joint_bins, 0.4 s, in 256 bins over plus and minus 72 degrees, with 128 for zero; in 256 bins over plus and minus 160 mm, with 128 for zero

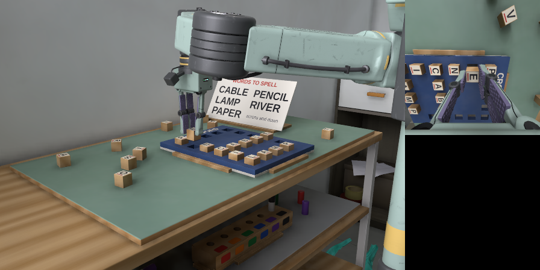R joints -87 95 85 105 -96 -94 46, 633 272 84, 0 0 -100, 91 42 0, 25. Torso joints 608. Base. Camera -298 618 335, 90 -36 -27, -37 -93 -1

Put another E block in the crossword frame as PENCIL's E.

128 126 130 128 130 129 129 34 128 128 128 128
